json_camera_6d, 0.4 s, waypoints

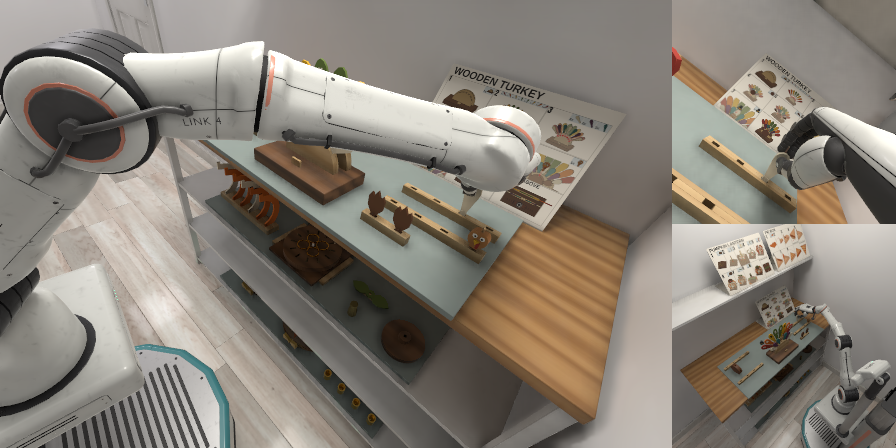R 288 -70 645, 13 50 86, 60 -73 33, 11, tips 23 70 171, 30 102 178, 6 103 178, -14 57 94, -31 56 85. Base. Camera 1297, 12 -75 -65
{"arm": {"position": [0.288, -0.070, 0.645], "rotation": [-0.792, -0.466, 0.395, 0.596, -0.731, 0.331], "gripper": 0.011, "thumb": [0.023, 0.070, 0.171], "index": [0.030, 0.102, 0.178], "middle": [0.006, 0.103, 0.178], "ring": [-0.014, 0.057, 0.094], "little": [-0.031, 0.056, 0.085]}, "base": [0.000, 0.000, 0.000]}

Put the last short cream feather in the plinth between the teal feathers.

{"arm": {"position": [0.288, -0.062, 0.652], "rotation": [-0.792, -0.466, 0.395, 0.596, -0.732, 0.331], "gripper": 0.011, "thumb": [0.023, 0.070, 0.171], "index": [0.030, 0.102, 0.178], "middle": [0.006, 0.103, 0.178], "ring": [-0.014, 0.057, 0.094], "little": [-0.030, 0.056, 0.085]}, "base": [0.000, 0.000, 0.000]}
